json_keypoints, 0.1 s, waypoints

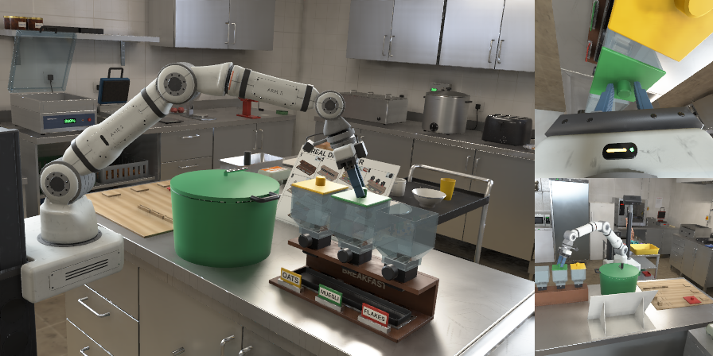R 439 -661 294, 16 -39 -91, 93 37 0, 36. Base. Camera -748 -1238 641, 78 57 -25, 60 -80 5
{"arm": {"points": [420.1, -614.4, 403.1, 413.0, -671.2, 294.1, 464.5, -650.4, 294.0]}, "base": [0.0, 0.0, 0.000]}

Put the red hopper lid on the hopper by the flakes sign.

{"arm": {"points": [417.6, -608.6, 416.4, 411.5, -664.9, 307.0, 462.9, -643.8, 307.4]}, "base": [-1.2, 0.0, 0.000]}
